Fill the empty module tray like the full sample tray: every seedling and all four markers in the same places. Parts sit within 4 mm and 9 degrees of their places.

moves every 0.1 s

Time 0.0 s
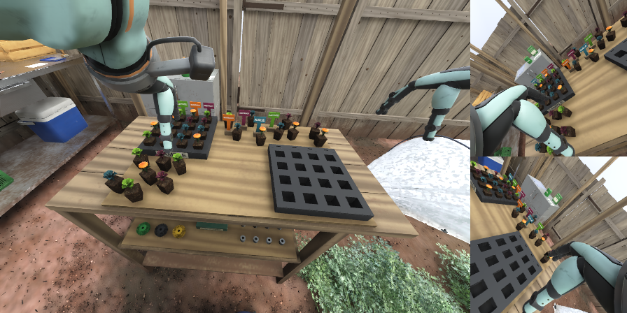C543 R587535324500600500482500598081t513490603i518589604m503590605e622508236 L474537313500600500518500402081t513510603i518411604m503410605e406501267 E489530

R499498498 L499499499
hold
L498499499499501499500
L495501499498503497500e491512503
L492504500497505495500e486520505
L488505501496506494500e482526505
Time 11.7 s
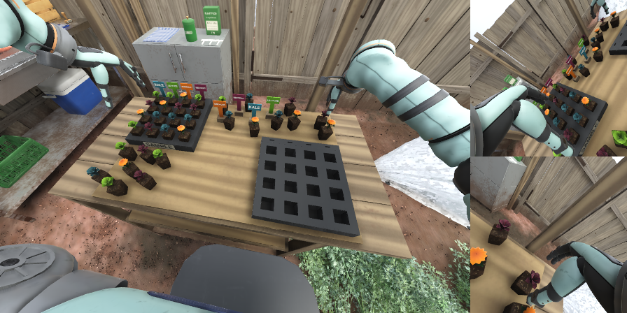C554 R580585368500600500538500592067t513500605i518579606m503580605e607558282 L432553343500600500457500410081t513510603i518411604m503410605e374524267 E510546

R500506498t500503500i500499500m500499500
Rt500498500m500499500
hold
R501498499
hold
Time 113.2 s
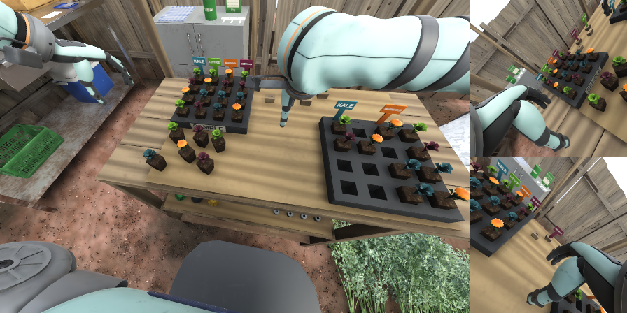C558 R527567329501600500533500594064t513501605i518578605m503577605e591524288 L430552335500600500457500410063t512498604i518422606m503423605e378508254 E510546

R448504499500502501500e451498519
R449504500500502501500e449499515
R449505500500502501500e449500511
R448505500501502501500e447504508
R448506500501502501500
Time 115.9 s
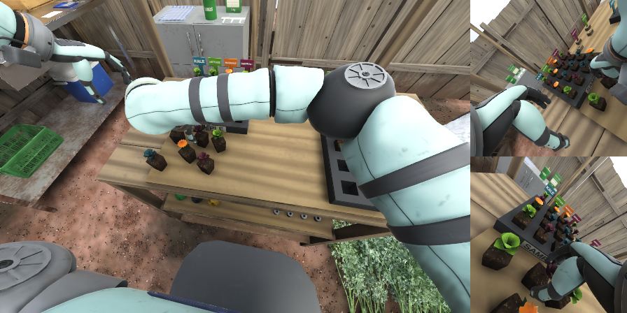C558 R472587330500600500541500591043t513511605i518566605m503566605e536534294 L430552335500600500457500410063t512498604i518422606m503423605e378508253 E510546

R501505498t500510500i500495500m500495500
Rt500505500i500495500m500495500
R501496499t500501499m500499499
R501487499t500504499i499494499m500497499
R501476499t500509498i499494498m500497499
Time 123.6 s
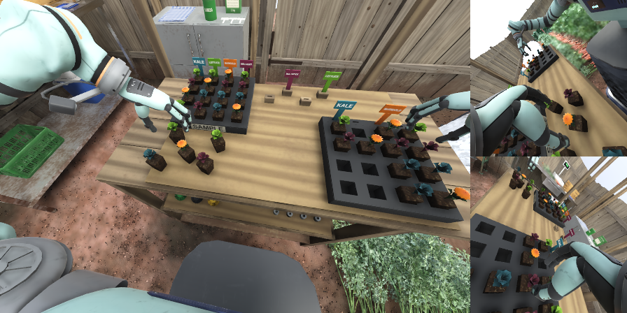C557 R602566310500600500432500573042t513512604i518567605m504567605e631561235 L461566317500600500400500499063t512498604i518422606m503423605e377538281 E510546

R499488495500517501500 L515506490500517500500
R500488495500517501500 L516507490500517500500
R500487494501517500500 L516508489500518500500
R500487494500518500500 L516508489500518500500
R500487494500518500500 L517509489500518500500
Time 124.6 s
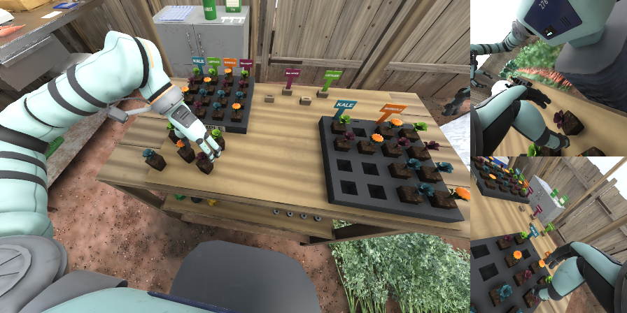C558 R602553305500600500487500599042t513512604i518567605m504567605e634543223 L477576307500600500414500551063t512498604i518422606m503423605e392553299 E510546

R500492495
R500497497500501500500
hold
hold
hold
hold
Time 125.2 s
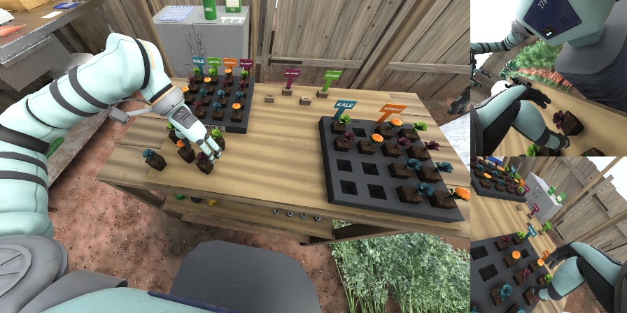C558 R602552304500600500492500600042t513512604i518567605m504567605e634541222 L477576307500600500414500552063t512498604i518422606m503423605e392553299 E510546

L498499499
hold
hold
hold
L499510499t500493500i500505500m500506500
L499522498t500487500i500510500m500511500
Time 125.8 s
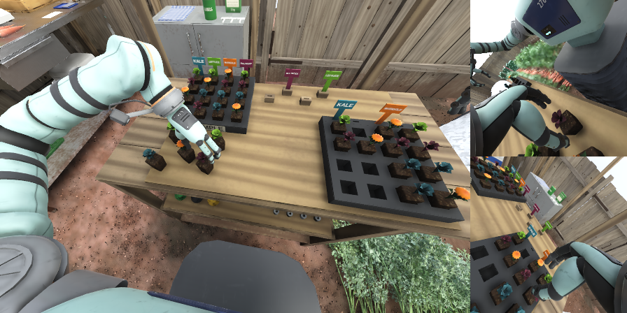C558 R602552304500600500492500600042t513512604i518567605m504567605e634541222 L476578307500600500414500552061t512497604i518423606m503424605e392555299 E510546

L499526498t500487500i500511500m500512500
L499524499500500500500t500488500i500511500m500512500
L499514499t500491500i500511500m500510500
L499505499t500498500i500502500m500501500
L499500499t501495499i500503499m500501499
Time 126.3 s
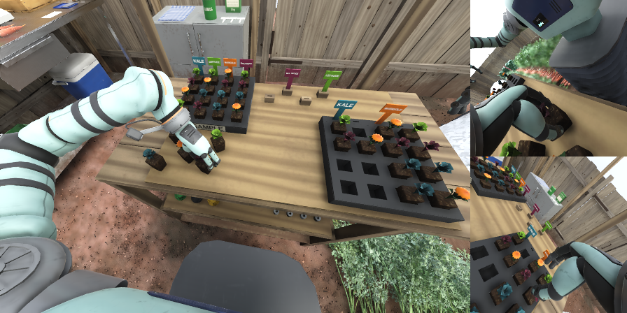C558 R602552304500600500492500600042t513512604i518567605m504567605e634541222 L476589307500600500414500552032t512483605i518438606m503438605e391561297 E510546

L500497499t501491498i499504499m500502499
L501489499i499505499
L505482498500499500500t500491498i500507499m500505499
L521480495500498500500
L538482491500497500500m500505499
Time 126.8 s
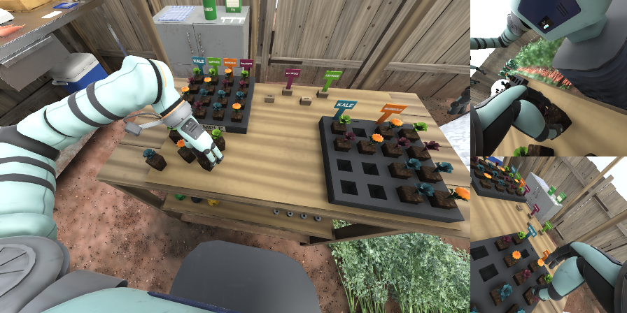C558 R602552304500600500492500600042t513512604i518567605m504567605e634541222 L481583306500600500414500550029t513481604i518439605m503439605e395558301 E510546

L546485490500497500500
L548489490500496499500
L549491489500495499500
L549492489500495499500
L549494489500495499500e548500515
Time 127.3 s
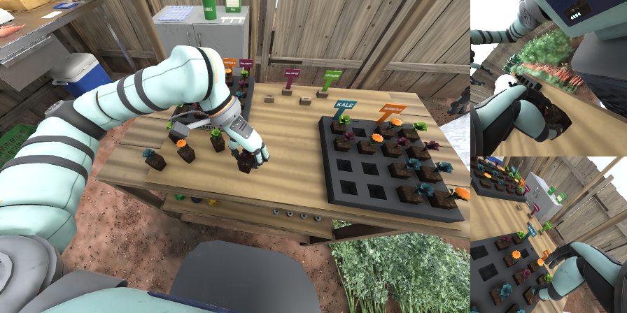C558 R602552304500600500492500600042t513512604i518567605m504567605e634541222 L507578301499600499410499544029t512481604i518439605m503439605e418555314 E510546

L549495489501494499500e548500512
L549495489501494499500e548497509
L548496489500494499500e547497505
L548496489500494499500
L549497489501494498500
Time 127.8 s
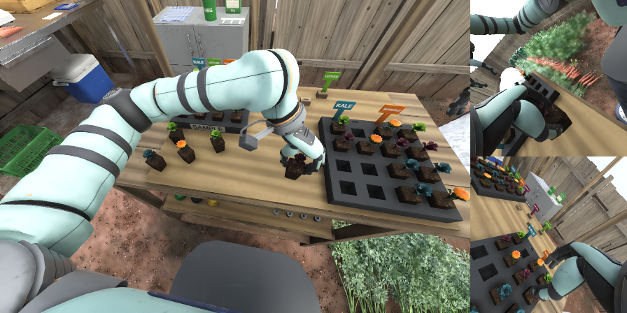C557 R602552304500600500492500600042t513512604i518567605m504567605e634542222 L534576295499600500406499534029t512481604i518439605m503439605e445553318 E510546

L549498489500494498500
L549498489500494499500
L549498489500494499500
L548499489501495499500
L548501489501495499500
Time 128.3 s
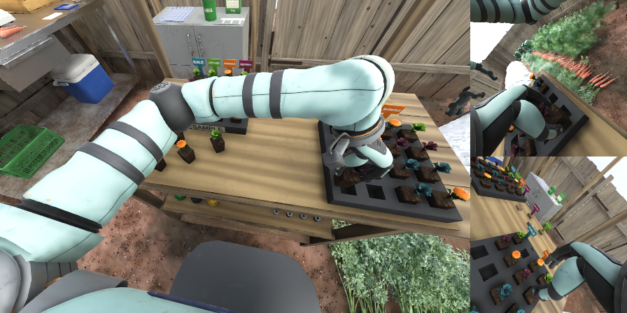C557 R602552304500600500492500600042t513512604i518567605m504567605e633541222 L559576290499600499403499525029t512481604i518439605m503439605e471549313 E510546

L547502490500496498500
L539504492500497498500
L528505494501498499500
L515504496501498499500
L505501498
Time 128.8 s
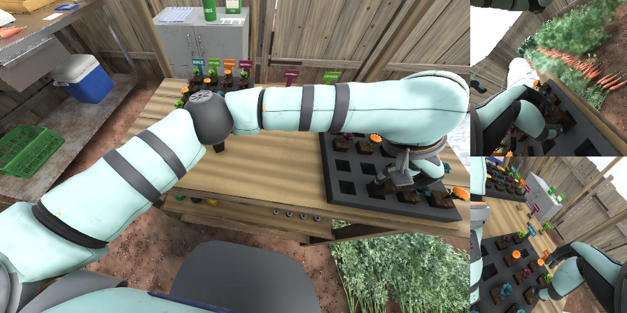C557 R602552304500600500492500600042t513512604i518567605m504567605e633541222 L580579286499600500402499519029t512481604i518439605m503439605e487548305 E510546

hold
L498499500500500499500
hold
L499498499
L499499499
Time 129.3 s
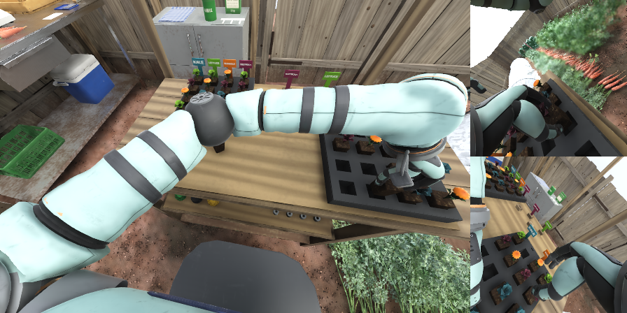C557 R602552304500600500492500600042t513512604i518567605m504567605e633541222 L580579286500600500402500519029t512481604i518439605m503439605e487548304 E510546

L498505499
L498511499500501500500
L498515499
L499515499
L499511499e500503500
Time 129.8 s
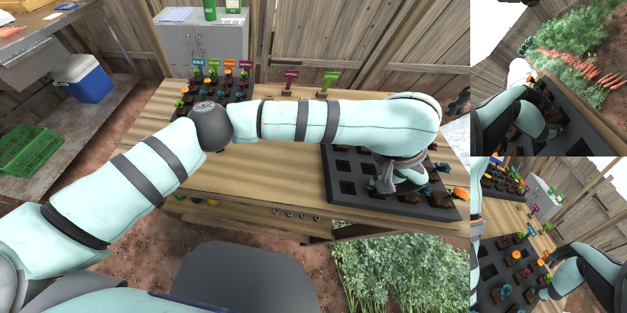C557 R602552304500600500492500600042t513512604i518567605m504567605e633541222 L580587286500600500402500520029t512481604i518439605m503439605e486552304 E510546

L499507499e500498501
Le500498500
L498499499
hold
hold
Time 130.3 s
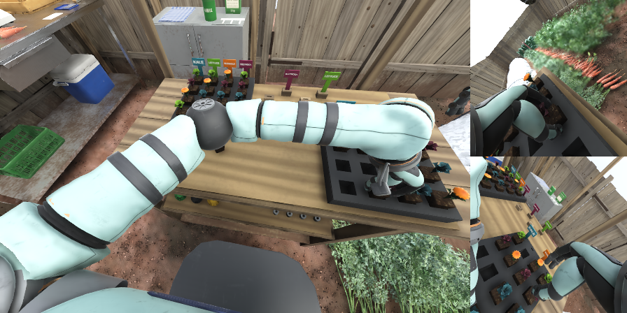C557 R602552304500600500492500600042t513512604i518567605m504567605e633541222 L580588286500600500402500520029t512481604i518439605m503439605e486551305 E510546

L499499500t500493499i499504499m500503499
Lt500498500i500501500m500501500
Lt500501500i500499500m500499500
Lt500501500i500499500m500499500
L498497499t500502500i500498500m500498500
L498493499t500502500i500498500m500498500
L499482499t500506500i500494500m500494500
